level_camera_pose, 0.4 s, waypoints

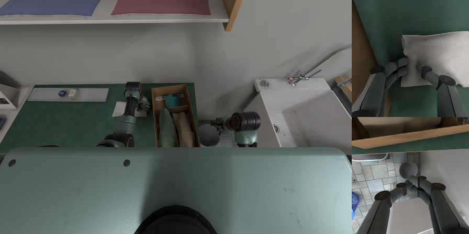R 233 613 215, -5 97 25, 0 -25 97, 0, tips 0 -4 145, 12 5 146, -12 4 146. L -228 752 405, -1 100 0, -100 -1 5, 18, tips 0 20 146, 12 -14 147, -12 -15 147. Base. Head 0 66. Camera 770, 0 91 41, 100 0 0
R558653304495597525500475597000t500500500i500500500m500500500 L443688351499600500400499505018t500500500i500500500m500500500 B500500500 E500500

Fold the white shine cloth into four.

Rt500502500i500499500m500499499 L443689351500600500400500505009i500509499m500510499
